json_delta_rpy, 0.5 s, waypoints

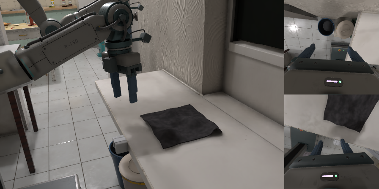R 427 -359 913, 2 -4 -100, 39 -92 5, 60. L 600 239 952, 0 0 -100, 0 -100 0, 110. Camera 276 -995 1185, 28 88 -39, 94 -32 -6

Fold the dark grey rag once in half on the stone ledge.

{"right": {"position": {"x": 51.4, "y": 50.7, "z": -17.5}, "rotation": {"roll": -1.3, "pitch": -0.3, "yaw": 10.5}, "grip": 0.45}, "left": {"position": {"x": -0.3, "y": 0.3, "z": 0.0}, "rotation": {"roll": -0.1, "pitch": 0.0, "yaw": 0.0}}}
